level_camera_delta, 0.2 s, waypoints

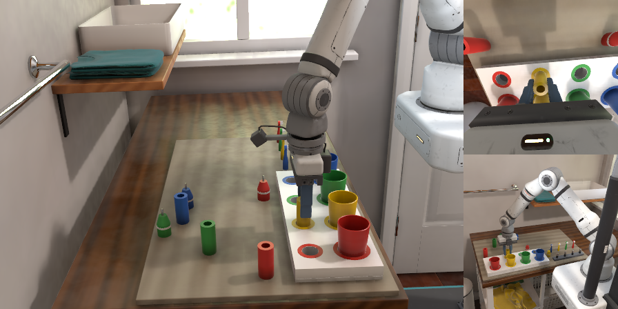R 121 493 874, 0 100 0, -1 0 100, 26. Base. Camera 570, -2 40 92, 100 4 0

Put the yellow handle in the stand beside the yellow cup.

R500511500500500500476 B500500500
